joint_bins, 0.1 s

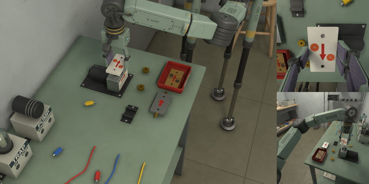R joints 17 110 80 76 72 105 -74, 533 -476 143, 1 0 -100, -38 -93 0, 53. Torso joints 588. Base. Camera 1483 -398 1057, -66 0 -75, 1 100 -2

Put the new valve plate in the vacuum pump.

129 127 129 131 128 126 124 101 128 128 128 128
